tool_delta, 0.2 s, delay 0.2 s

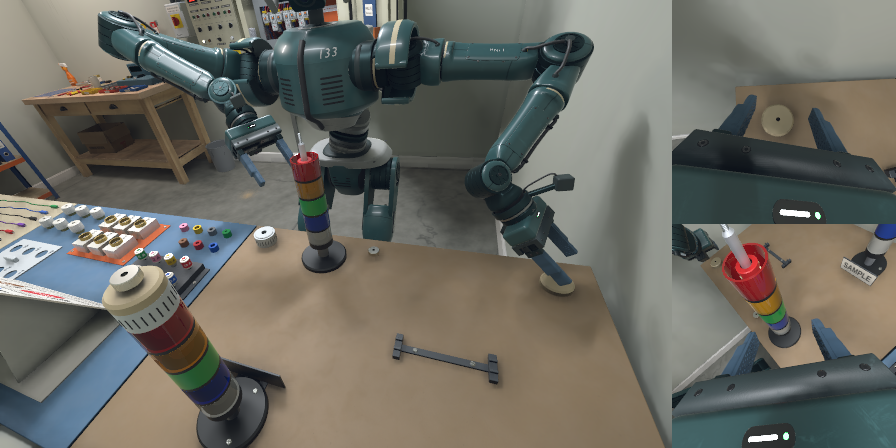R -164 285 587, 48 67 -57, -77 1 -64, 74. L 365 439 397, 60 67 -44, -60 0 -80, 74. Base. Camera 500, -8 60 80, 99 13 0

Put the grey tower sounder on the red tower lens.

R409529523499500501500 L500500500 B500500500
